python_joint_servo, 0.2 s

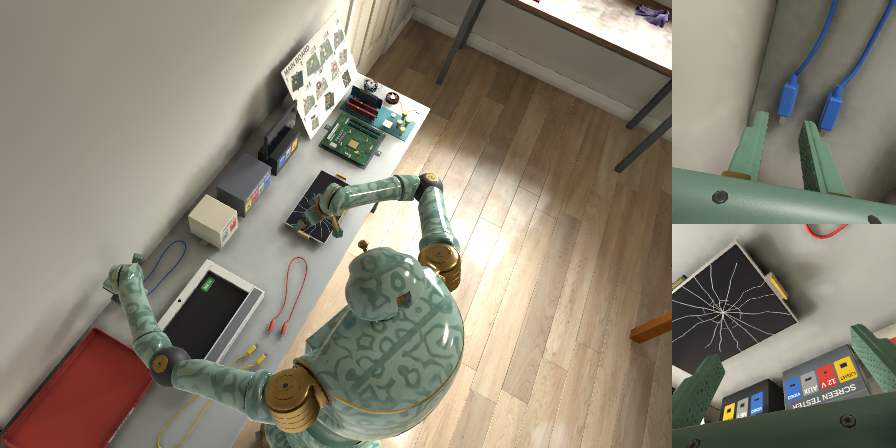R joints 70 50 -73 122 91 -108 103, 460 -205 169, 34 0 -94, 0 100 0, 110. L joints 67 32 -65 49 80 -82 154, 636 362 48, 23 10 -97, -89 -39 -26, 28. Torso joints 369. Base. Camera -41 432 1525, 28 -43 -86, -67 -73 15
right.servo_j([1.227, 0.872, -1.271, 2.133, 1.590, -1.886, 1.795])
right.gripper.move(0.110)
left.servo_j([1.167, 0.556, -1.127, 0.864, 1.396, -1.438, 2.681])
left.gripper.move(0.028)
torso.move(0.369)
base.move(0.000, 0.000, 0.000)

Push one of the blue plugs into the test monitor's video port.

left.servo_j([1.155, 0.507, -1.125, 0.755, 1.366, -1.364, 2.608])
